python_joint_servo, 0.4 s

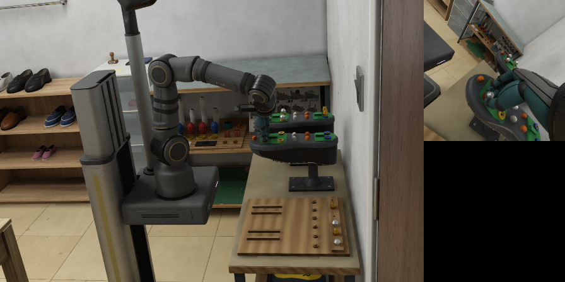R joints -44 -1 -60 106 34 87 -111, 372 11 191, 0 0 -100, 0 100 0, 13, tips 13 26 105, 21 51 106, 6 51 105. Torso joints 405. Base. Camera 515 -1448 790, -20 90 -38, 98 17 -11
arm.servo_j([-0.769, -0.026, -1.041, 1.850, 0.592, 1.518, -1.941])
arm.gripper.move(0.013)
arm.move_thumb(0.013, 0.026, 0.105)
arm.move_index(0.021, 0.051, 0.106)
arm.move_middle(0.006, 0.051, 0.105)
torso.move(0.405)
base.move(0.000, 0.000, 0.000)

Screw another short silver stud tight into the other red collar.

arm.servo_j([-0.420, -0.464, -0.527, 2.204, 0.251, 0.880, -0.865])
arm.gripper.move(0.000)
arm.move_thumb(0.014, 0.035, 0.102)
arm.move_index(0.019, 0.046, 0.105)
arm.move_middle(0.006, 0.048, 0.104)
torso.move(0.407)
